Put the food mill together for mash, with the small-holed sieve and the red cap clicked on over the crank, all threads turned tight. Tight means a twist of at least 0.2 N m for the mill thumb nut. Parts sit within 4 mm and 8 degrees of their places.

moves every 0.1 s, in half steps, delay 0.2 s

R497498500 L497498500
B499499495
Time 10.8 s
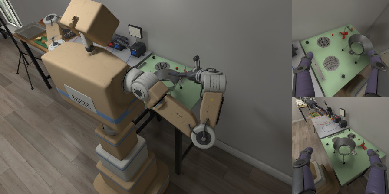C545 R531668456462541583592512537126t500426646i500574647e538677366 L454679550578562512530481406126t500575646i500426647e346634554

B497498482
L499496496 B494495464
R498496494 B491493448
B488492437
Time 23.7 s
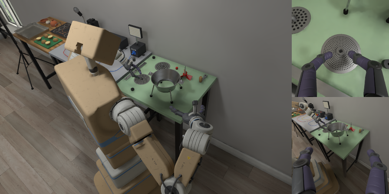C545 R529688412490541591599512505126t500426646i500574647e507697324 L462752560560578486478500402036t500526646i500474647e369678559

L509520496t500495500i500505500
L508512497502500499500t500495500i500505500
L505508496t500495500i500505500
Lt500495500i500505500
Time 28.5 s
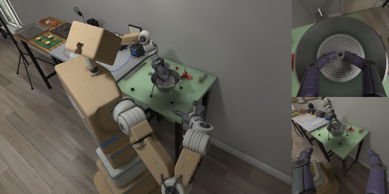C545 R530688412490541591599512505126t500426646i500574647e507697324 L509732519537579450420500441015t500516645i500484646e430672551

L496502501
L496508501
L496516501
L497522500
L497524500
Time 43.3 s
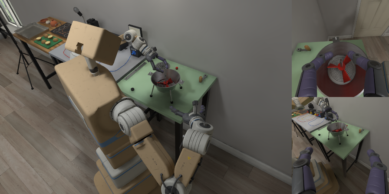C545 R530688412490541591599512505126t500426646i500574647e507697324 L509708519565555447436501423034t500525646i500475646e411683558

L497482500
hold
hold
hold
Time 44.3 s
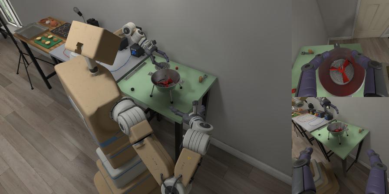C545 R530688412490541591599512505126t500426646i500574647e507697324 L509699519564555447436501423061t500540650i500462650e413677559

Lt500512496
Lt500506498
Lt500502499
R497494500 L497494500
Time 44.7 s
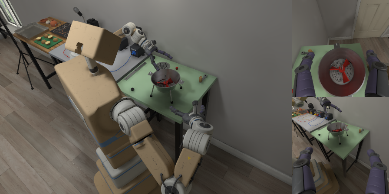C545 R530688412490541591599512505126t500426646i500574647e507697324 L509699519564555447436501423126t500572647i500428648e413677559

R497486500e503488500 L497486500e505494496
R497472500e503476500 L497474500e508486494
R496460501e503462500 L496462501e510474493
R496450501e503454500 L496452501e510464493
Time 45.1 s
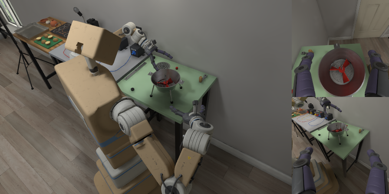C545 R530687412490541591599512505126t500426646i500574647e507696324 L509698519564555447436501423126t500575646i500427647e413677558

R496442501e504446499 L496442498e511456495
R497444500e504446499 L496444498e509456496
R497446500e504450499 L497446500e508456497
R497452500e502454499 L498452501e506458495
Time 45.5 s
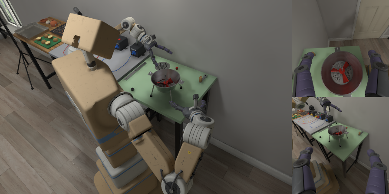C545 R530680412490541591599512505126t500426646i500574647e508687324 L509690519564555447436501423126t500575646i500427647e414670557

R496452501e502452499 L497452500e506458495
R496452501e502452499 L496452501e505458496
R496450501e502452499 L496452501e505456496
R497450500e502450499 L496450501e505454496
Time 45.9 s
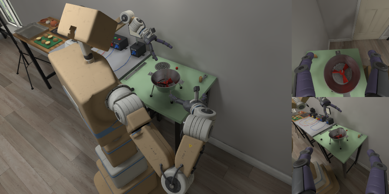C545 R530668412490541591599512505126t500426646i500574647e508677324 L509678519564555447436501423126t500575646i500427647e415661557

R497450500e502452499 L497450500e505456496
R497452500e502454499 L497452500e505456496
R496456501e500456500 L497456500e505460496
R496452501e502454499 L497452500e506458495
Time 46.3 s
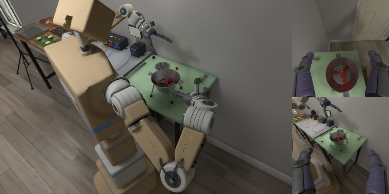C545 R530659412490541591599512505126t500426646i500574647e508667324 L509670519564555447436501423126t500575646i500427647e416652556

R494454499e500454500 L496454501e506460495
R496462498e498460501 L494464499e504466495
R497478500e497474502 L496478498e502478496
R496488501 L497488500e505490496
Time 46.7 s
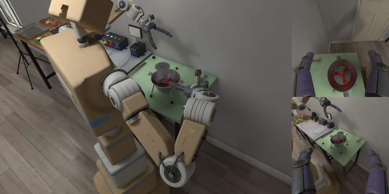C545 R530649412490541591599512505126t500426646i500574647e508658324 L509659519564555447436501423126t500575646i500427647e416643555

hold
hold
hold
R497496500
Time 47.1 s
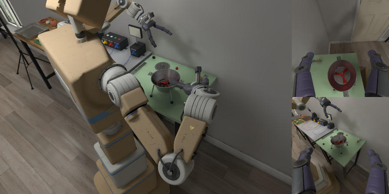C545 R530646412490541591599512505126t500426646i500574647e507655324 L509657519564555447436501423126t500575646i500427647e417641555

B500500498
B500499489
B501497474
B501495457
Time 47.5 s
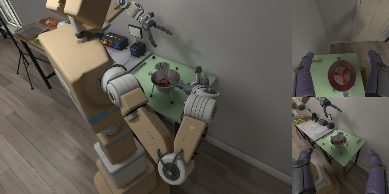C545 R530646411491541591599512505126t500426646i500574647e507655324 L509657518564555447436501423126t500575646i500427647e417641555

B502493443
B502492433
B502492431
B501492432
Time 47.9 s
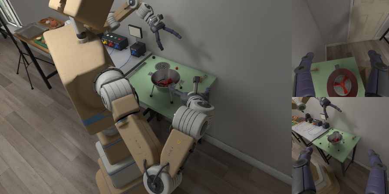C545 R528646396503541591599512492126t500426646i500574647e496655314 L522657505556555439426501433126t500575646i500427647e432641554

B501493440
B501494453
B501496468
B501498485
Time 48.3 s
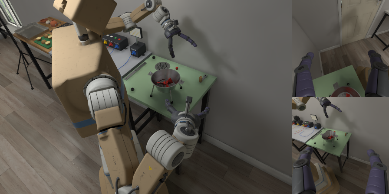C545 R522646375520540589596512474126t500426646i500574647e475655301 L536657483544555429415501447126t500575646i500427647e457641548

hold
hold
hold
hold
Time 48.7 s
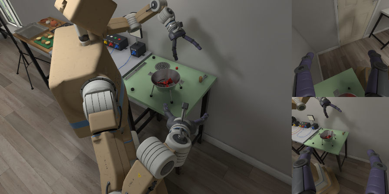C545 R521646371523541588595512470126t500426646i500574647e468655297 L539657479541555428413501451126t500575646i500427647e465641545

hold
hold
hold
hold
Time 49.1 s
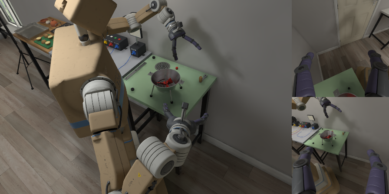C545 R520646371523541588595512470126t500426646i500574647e468655297 L539657478541555428413501451126t500575646i500427647e465641545

E508503
E531510
E561520
E582527
E583528
E561520
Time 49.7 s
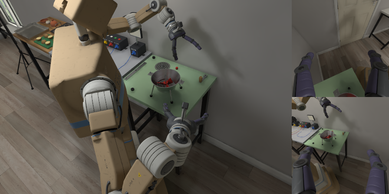C545 R520646371523541588595512470126t500426646i500574647e468655297 L539657479541555428413501451126t500575646i500427647e465641545

hold
hold
hold
hold
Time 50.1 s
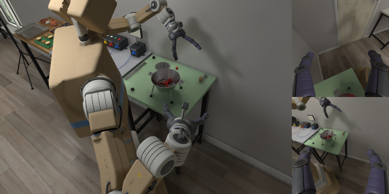C545 R520646371523541588595512470126t500426646i500574647e468655297 L539657479541555428413501451126t500575646i500427647e465641545

hold
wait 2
L495500503502502499500
L493508507509504496500
L489520517521508491500e497484509
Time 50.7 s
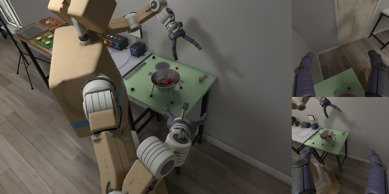C545 R520646371523541588595512470126t500426646i500574647e468655297 L539657479541555428413501451126t500575646i500427647e465641545

L485534529533514488500e494472516
L478548543542522487500e490464521
L471560562551528486500e485460524
L465568581557532484500e478456529
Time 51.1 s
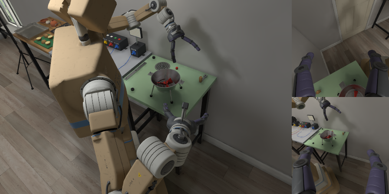C545 R521646371523541588595512470126t500426646i500574647e468655297 L537661482540562433411511457126t500575646i500427647e464638547

L454574602562536488500e470452531
L443576617562538493500e464450533
L429576633562542500500e460450531
L418570638557542506500e457450529
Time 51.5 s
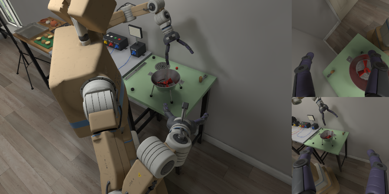C545 R520646371523541588595512470126t500426646i500574647e468655297 L529679501534584457406534492126t500575646i500427647e459630553

L405564639551542512500e454456528
L394558634543542515500e447466525
L391552617535540517500e451472520
L393544599528534520500e456478517
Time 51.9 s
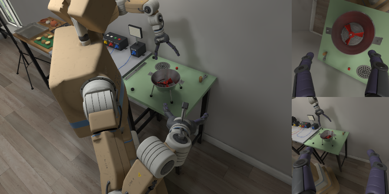C545 R520646371523541588595512470126t500426646i500574647e468655297 L512693530521596483409526532126t500575646i500427647e449620560

L398538581520530520500e459486515
L410532559514524517500e464494511
L429522542509518513500e474492508
L450514526505512511500e484496505
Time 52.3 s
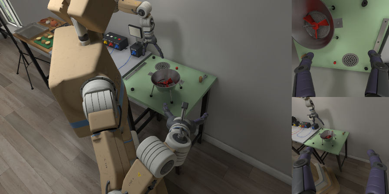C545 R520646371523541588595512470126t500426646i500574647e468655297 L492702549508600496416509554126t500575646i500427647e438616564

L469506515503506508500e496498501
L488500503502502503500
hold
L499496498
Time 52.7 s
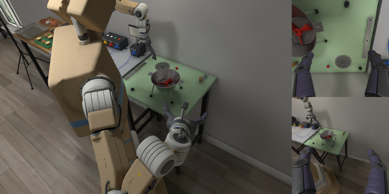C545 R520646371523541588595512470126t500426646i500574647e468655297 L481706555500600500422500562126t500575646i500427647e433615566

hold
L497498499500506500500t500492500i500508499
L497498499500520500500t500487500i500511499
L497498499500542500500t500488500i500511499
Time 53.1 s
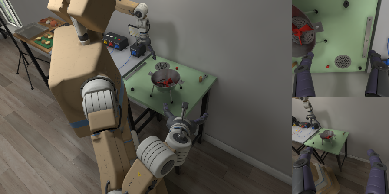C545 R520646371523541588595512470126t500426646i500574647e468655297 L481706555500600500422500563126t500575646i500427647e433615566

L499498498500570500500t500491500i500511500
L498498497500584500500t500494500i500512500
L496496498500574500500t500495500i500512500
L496498501500556500500t500495500i500512500
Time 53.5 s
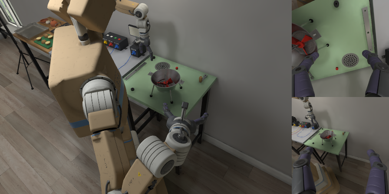C545 R520646371523541588595512470126t500426646i500574647e468655297 L481706555500600500450500586102t500560646i500441647e434615566

L492500505500530500500t500493500i500512496
L488504510499516503500t500492500i500512491
L480508518499512506500t500492500i500513485
L474514526500514507500t500492498i500511488
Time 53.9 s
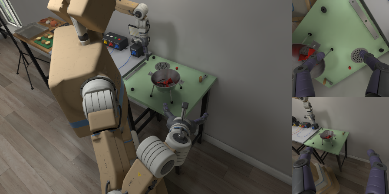C545 R520646371523541588595512470126t500426646i500574647e468655297 L480706555500600500481500598083t500554646i500454646e433615566

L467518534498518508500t500492495i500511492e494502502
L461522540499522510500t500492491i500504497e498500501
L460524541500522512500t500491489i500504499
L460528538500522512500t500489489i500503500
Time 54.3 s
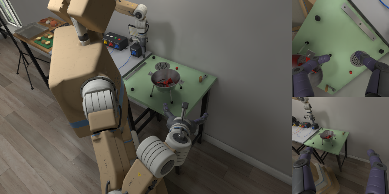C545 R520646371523541588595512470126t500426646i500574647e468655297 L474710562494600499494500600054t500542643i500471631e432615566

L464534536500524512500t500490492
L467536534502524511500t500492496
L470540531503524512500t500501502i500502499
L471544529505524511500t500507504i500501500e518530495
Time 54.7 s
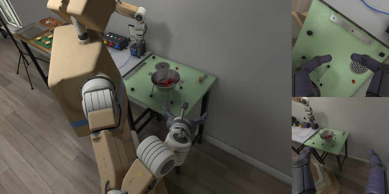C545 R520646371523541588595512470126t500426646i500574647e468655297 L467717570485599501510501599039t500529631i500474631e433617566

L473546528505524511500t500497499e516540495
L470548527504524509500
L471546529504522509500
L473546528505522511500t500498499e515538490
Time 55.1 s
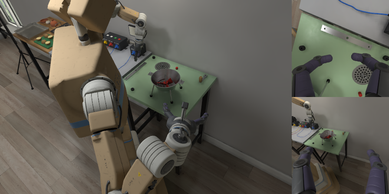C545 R520646371523541588595512470126t500426646i500574647e468655297 L461726576477597506528500596038t500530632i500475631e436623565

L473548528505524511500e512544490
L470548527507524510500
L473546528505524508500
L476546525505522508500
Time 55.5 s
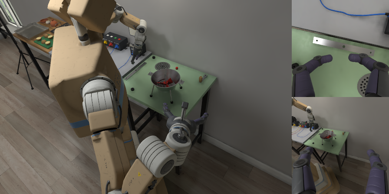C545 R520646371523541588595512470126t500426646i500574647e468655297 L455737582471595513543501590034t500526630i500475631e439631563

L478546522507520507500e512542485
L480544518507518507500
L483540514506516506500
L488536510504512502500
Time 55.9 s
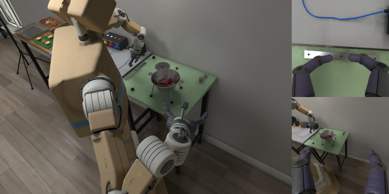C545 R520646371523541588595512470126t500426646i500574647e468655297 L450747588468592521556500583034t500526630i500475631e442638561

L490530507504508502500
L493520504501506502500
hold
hold
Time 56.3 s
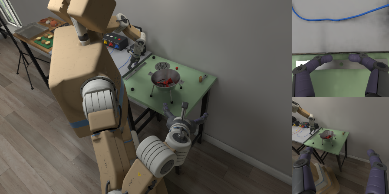C545 R520646371523541588595512470126t500426646i500574647e468655297 L448754590467591526562500578034t500526630i500475631e444645557

L499498498502500499500
L499498498
hold
hold
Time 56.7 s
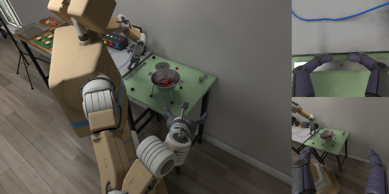C545 R520646371523541588595512470126t500426646i500574647e468655297 L448755590467591527563500577034t500526630i500475631e444646557

hold
hold
L499496498
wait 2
L499504498
L499510498
L499518498
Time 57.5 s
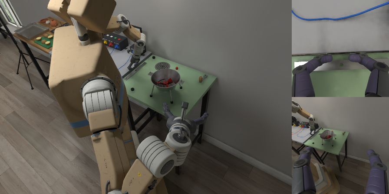C545 R520646371523541588595512470126t500426646i500574647e468655297 L448755590467591527563500578034t500526630i500475631e444646557

L497524499
L499524498
L502520496
L507510493
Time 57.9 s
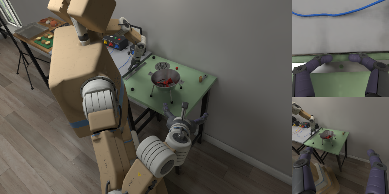C545 R520646371523541588595512470126t500426646i500574647e468655297 L448760590467591527563500578034t500526630i500475631e446650554

L511504488
L516498485
L521498481i500499500
L521498481
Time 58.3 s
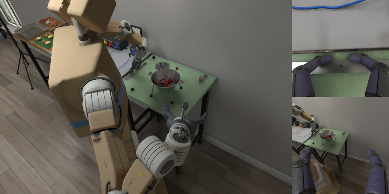C545 R520646371523541588595512470126t500426646i500574647e468655297 L450762589467591527563500578034t500526630i500475631e448653551

L521498481
L518498481
L515496483500498500500
L509490489499496498500
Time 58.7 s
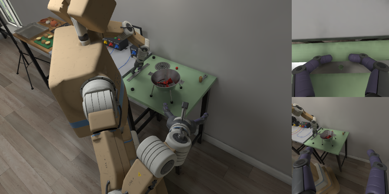C545 R520646371523541588595512470126t500426646i500574647e468655297 L455762585467591527563500578034t500525630i500475631e451654549

L504484495498490497500
L497476499497482495500
L497472499496474493500
L497478499495466492500
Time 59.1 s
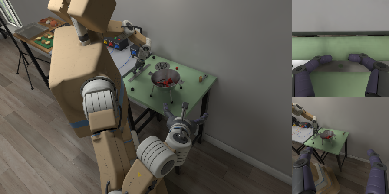C545 R520646371523541588595512470126t500426646i500574647e468655297 L457760583467591524559500581034t500526630i500475631e452653549

L501488497495462492500
L502494496495462492500
L504496495496464491500
L502496496498462489500
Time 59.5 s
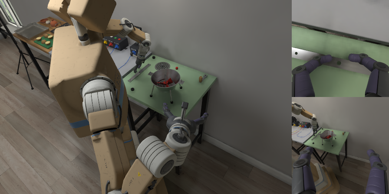C545 R520646371523541588595512470126t500426646i500574647e468655297 L458757582468594513538500593034t500526630i500475631e450650552

L502496496498462489500
L502496496498462489500
L501496494498462489500
L501496494500462488500
